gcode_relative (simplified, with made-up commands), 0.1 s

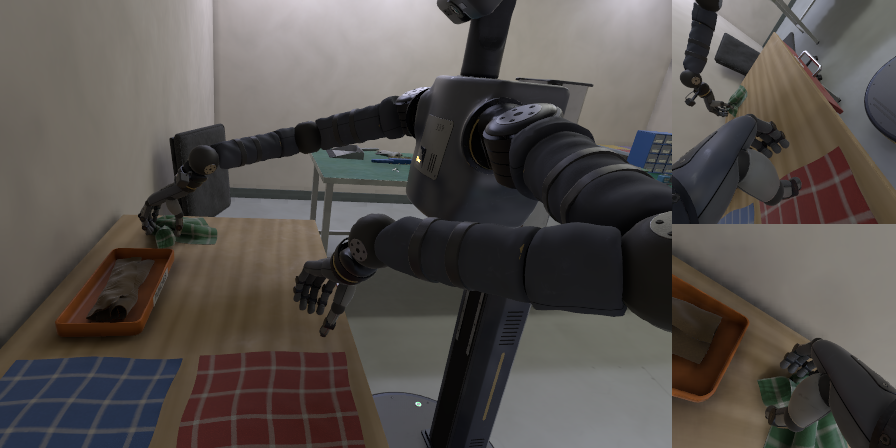R 705 -261 844, 1 0 -100, 99 -16 1, 57, tips 15 12 124, 21 83 125, 4 85 125, -12 85 121, -28 87 109. L 351 197 883, 26 0 -97, -7 100 -1, 44, tips 15 -17 124, 21 -76 125, 4 -76 125, -13 -76 122, -28 -79 109. Base. Camera 460 771 1279, -19 -91 -36, -98 16 9

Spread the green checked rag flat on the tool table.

T1 G91 G1 X0.2 Y0.0 Z-4.1 A0.0 B0.0 C0.0 S59.5
T2 G91 G1 X0.0 Y0.0 Z0.0 A0.0 B0.0 C0.0 S43.8
